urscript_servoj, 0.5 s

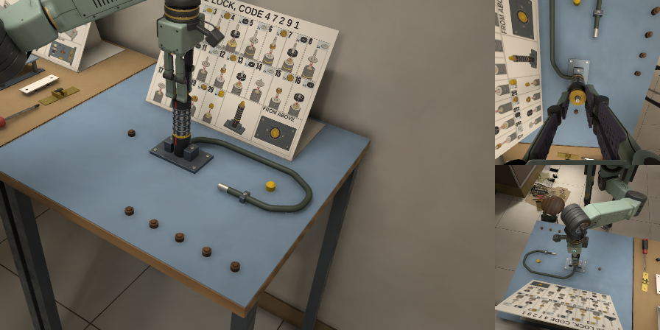R joints -26 110 74 67 77 112 39, 797 -96 173, 0 0 -100, -100 -8 0, 26. Torso joints 577. Base. Camera 80 -643 679, 70 37 -61, 52 -85 8
servoj([-0.4593, 1.9251, 1.3002, 1.1677, 1.3361, 1.9464, 0.6861])
rq_move(200)
set_torso([0.577])
set_base([0.000, 0.000, 0.0000])

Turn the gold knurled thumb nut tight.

servoj([-0.4564, 1.9060, 1.2716, 1.1701, 1.3612, 1.9615, 1.8768])
rq_move(211)
set_base([0.000, 0.000, 0.0001])
